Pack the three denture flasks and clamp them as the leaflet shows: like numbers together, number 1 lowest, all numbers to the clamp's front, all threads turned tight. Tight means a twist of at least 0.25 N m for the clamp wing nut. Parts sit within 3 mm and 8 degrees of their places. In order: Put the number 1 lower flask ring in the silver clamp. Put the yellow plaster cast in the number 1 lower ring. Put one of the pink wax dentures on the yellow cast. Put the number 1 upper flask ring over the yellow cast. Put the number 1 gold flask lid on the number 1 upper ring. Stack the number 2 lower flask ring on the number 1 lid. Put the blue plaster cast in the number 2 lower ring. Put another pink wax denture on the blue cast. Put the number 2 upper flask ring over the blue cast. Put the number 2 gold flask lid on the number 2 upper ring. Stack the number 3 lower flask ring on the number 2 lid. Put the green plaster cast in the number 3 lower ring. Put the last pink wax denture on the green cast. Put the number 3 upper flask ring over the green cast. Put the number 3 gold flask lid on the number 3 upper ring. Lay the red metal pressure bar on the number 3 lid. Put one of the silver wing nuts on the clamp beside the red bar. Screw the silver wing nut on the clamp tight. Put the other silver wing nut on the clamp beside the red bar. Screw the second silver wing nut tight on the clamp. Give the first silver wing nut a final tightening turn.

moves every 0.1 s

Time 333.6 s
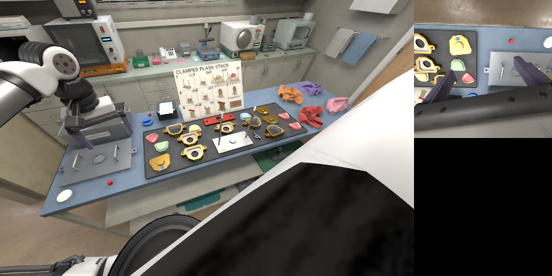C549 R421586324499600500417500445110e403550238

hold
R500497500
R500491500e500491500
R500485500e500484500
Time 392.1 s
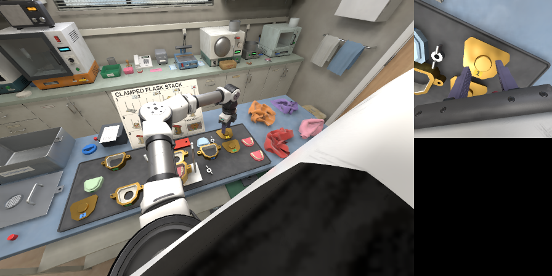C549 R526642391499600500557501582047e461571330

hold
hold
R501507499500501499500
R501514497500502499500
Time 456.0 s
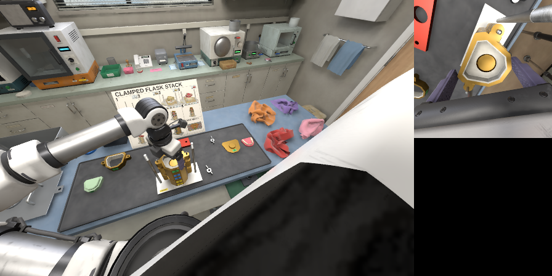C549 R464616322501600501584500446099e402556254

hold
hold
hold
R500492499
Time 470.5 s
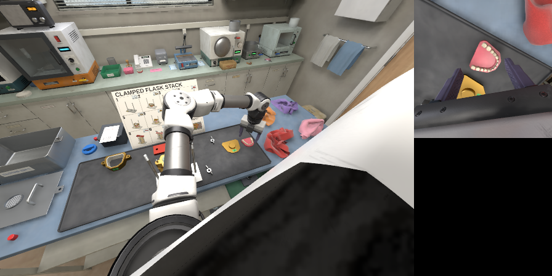C549 R555643375500600500585500447078e478564333

hold
hold
R501509499
R502518498500501500500
R502519499
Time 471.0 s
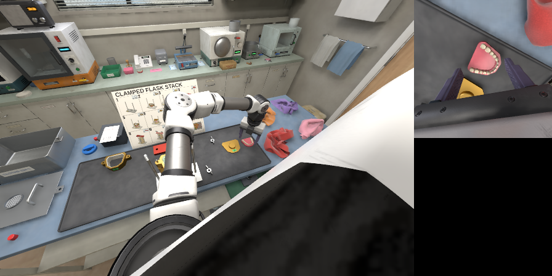C549 R556646375500600500584500446078e479566333

R501515500
R500508500
hold
hold
R500500500500500500487
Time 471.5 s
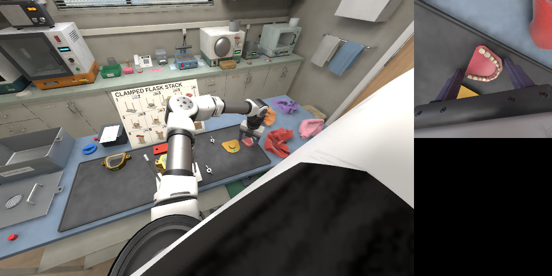C549 R556651374500600500584500446078e480568333

hold
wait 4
R500500500500500500496
hold
hold
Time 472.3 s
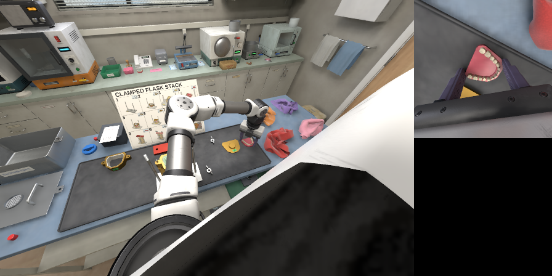C549 R556651374500600500584500446068e480568333

R496487498
R491473495
R482463490
R475459485
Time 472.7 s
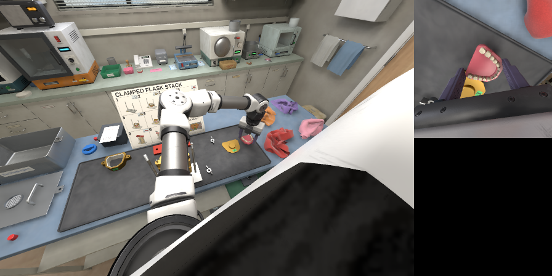C549 R552641372500600500584500446068e474561332

R471458483
R469458482
R468458481e465481482
R468459481e464489482
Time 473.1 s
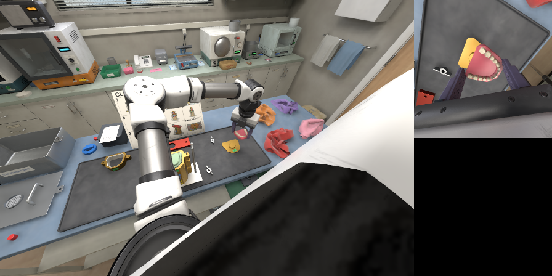C549 R539623364500600500584500446068e459550324

R468459481e465495482
R467459481e466497481
R466460481e468495479
R465462480e469500480
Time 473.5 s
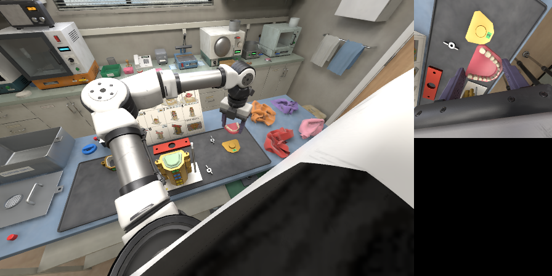C549 R524605356500600500584500446068e443547316

R463466478e468501477
R460471477e467497471
R457476475500500501500e466495466
R455481473
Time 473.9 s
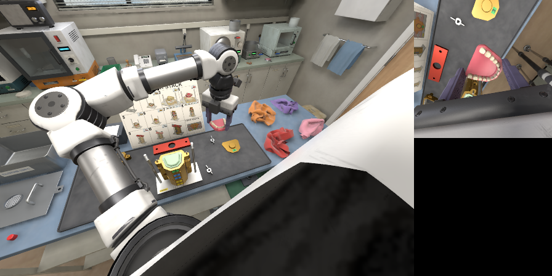C549 R507592346500600501584501446068e428546303

R453487473
R452493473e467499453
R452498472
R452503472
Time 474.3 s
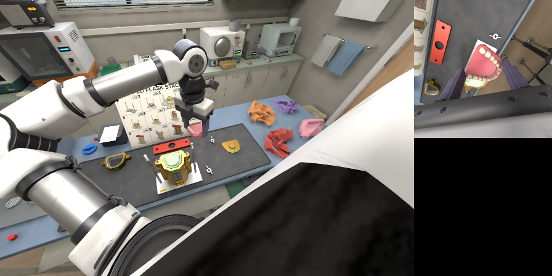C549 R486588334499600501584501446068e414547283

R454511473
R458520475e479514450
R466532480e485510454
R476540486e489514467
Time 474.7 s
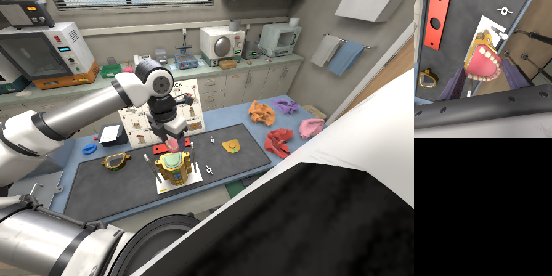C549 R468597324499600500584501446068e404553262

R487536492
R495527497
R499515499
R500505500
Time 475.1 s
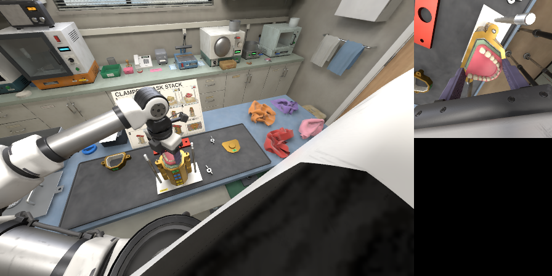C549 R465609321499600500584501446068e402559257

hold
hold
R500501500
R500503500
R500504500501501500500
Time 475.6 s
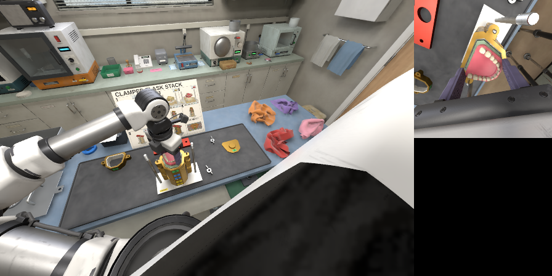C549 R465610321499600500584501446068e402559257

R500505500
R499505500500500500500
R499505500
R500505501
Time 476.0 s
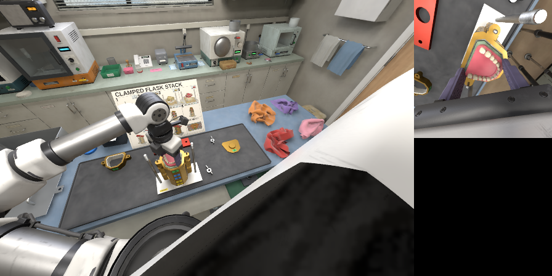C549 R464613321499600501584501446068e401560257

R500505500
R500503500
R500500500
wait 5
R500500500500500500510
hold
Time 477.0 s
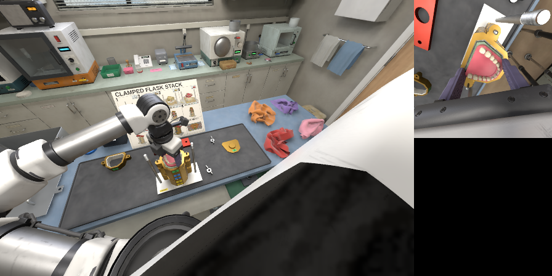C549 R464613322499600501584501446068e401561257

hold
hold
R500499500
R500489500
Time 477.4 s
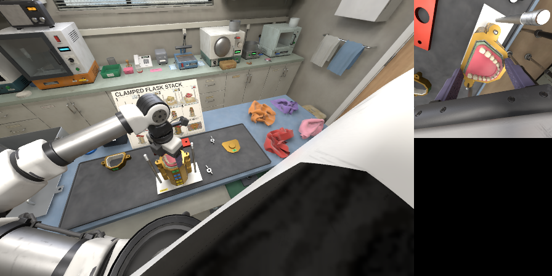C549 R464613322499600501584501446078e401561257

R498476501
R493463502
R486455503
R473459506
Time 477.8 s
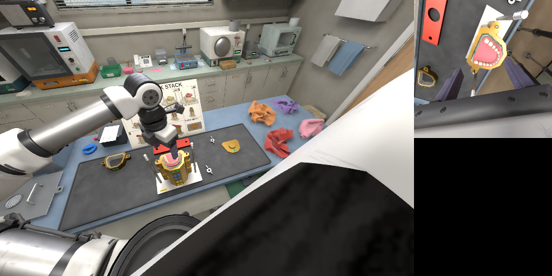C549 R461598322499600501584501446078e403554255

R461468509e502488483
R452481512e503486480
R448493513500499500532e500496483
R447504513e497508489
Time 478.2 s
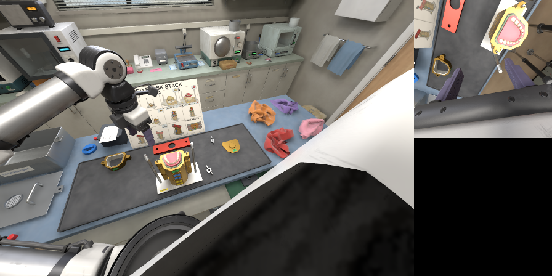C549 R442589327500600501584501446078e403551248

R447512513e496512493
R450520512e499502493
R453527511e499502494
R456533510500499500500e497512498
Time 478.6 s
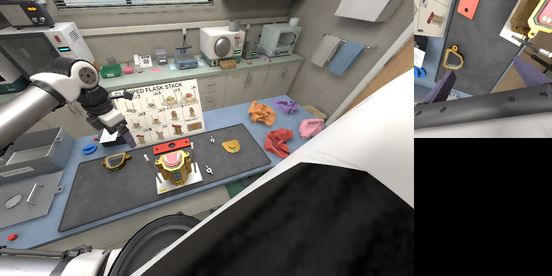C549 R420597332500600500584500446110e402554245

R460537510
R463541510
R465543510
R466544509
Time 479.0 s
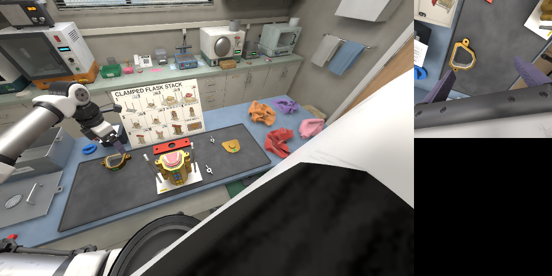C549 R403613336500600500585499447110e400562246

R466544509
R467545509
R470544508
R477537506
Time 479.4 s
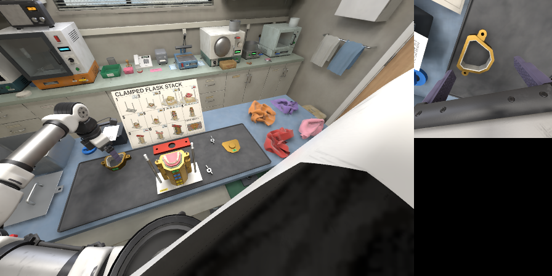C549 R388632340500600499585499447110e399572250

R485529504
R493517503
R498506501
hold
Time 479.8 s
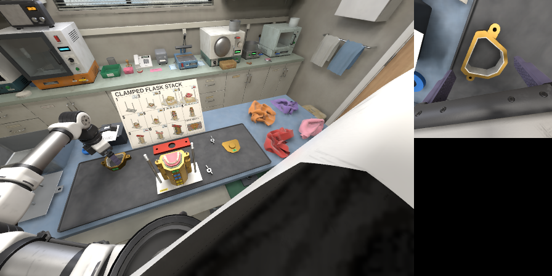C549 R384640341500600500585500447110e399576252

R500500500
R500501501
R500508500
R500517500
